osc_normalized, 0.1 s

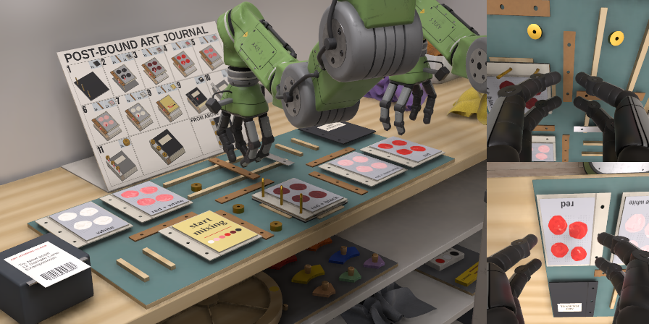R 397 -346 86, 0 0 -100, 0 100 0, 75, tips 18 -46 147, 18 45 147, -18 45 147, -18 -46 147. L 498 40 85, 0 0 -100, 100 0 0, 17, tips 18 17 145, 18 -16 145, -18 -16 145, -18 16 145. Base. Camera -495 939 626, 69 -62 -38, -67 -74 -2

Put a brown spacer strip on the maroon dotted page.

[0.000, 0.000, 0.000, 0.000, 0.000, 0.000, -0.19, 0.000, 0.000, 0.000, 0.000, 0.000, 0.000, 0.000, 0.000, 0.000, 0.000, 0.000, 0.000, 0.000, -0.002, -0.010, 0.000, 0.000, 0.000, 0.85, 0.000, -0.022, -0.007, 0.000, 0.034, -0.013, 0.000, 0.037, -0.013, 0.000, -0.028, -0.013, 0.000, 0.000, 0.000]
